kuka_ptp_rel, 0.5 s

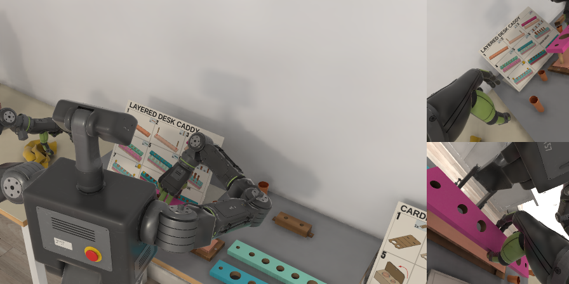R joints 67 24 -68 87 111 -99 -109, 388 -35 117, 1 28 -96, -98 20 5, 51, tips 15 13 125, 23 79 125, 6 79 125, -10 42 56, -22 41 51. L joints -20 73 27 104 111 -52 -39, 443 403 182, 26 -24 -94, -77 54 -35, 70, tips 15 -5 124, 24 -89 125, 6 -90 125, -10 -40 66, -21 -39 59. Torso joints 461. Base. Camera -853 -616 1300, 78 28 -57, 36 -93 4

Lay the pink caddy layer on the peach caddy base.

R: PTP_REL {A1 -1.55, A2 -0.26, A3 -0.64, A4 -0.97, A5 -1.57, A6 0.83, A7 -1.65}
R: GRIP(36.7)
R: SET_thumb({thumb_x -1.2, thumb_y -0.3, thumb_z -0.7})
L: PTP_REL {A1 0.03, A2 0.02, A3 -0.05, A4 -0.03, A5 0.03, A6 0.01, A7 -0.03}
L: GRIP(70.1)
